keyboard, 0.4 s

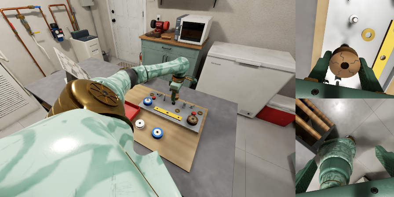R 368 412 -94, 0 100 0, 44 0 -90, 110. L 170 491 555, 1 100 0, -51 0 -86, 49. Base. Head 64 42. Camera 576, 0 68 74, 100 0 0

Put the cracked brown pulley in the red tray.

L> a64 r33 s12 q10 x10
